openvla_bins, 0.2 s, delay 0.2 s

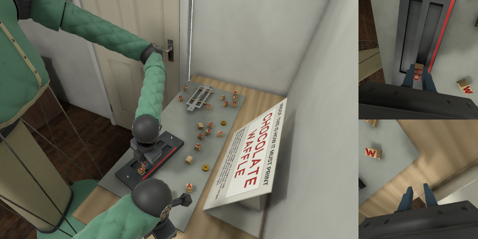R -59 326 571, -1 74 68, 62 53 -57, 28. L -130 170 778, -13 67 73, 77 53 -35, 19. Base. Camera 709, 1 -74 -67

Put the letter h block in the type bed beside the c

128 128 128 128 128 128 65 128 130 128 123 134 122 30 128 128 128
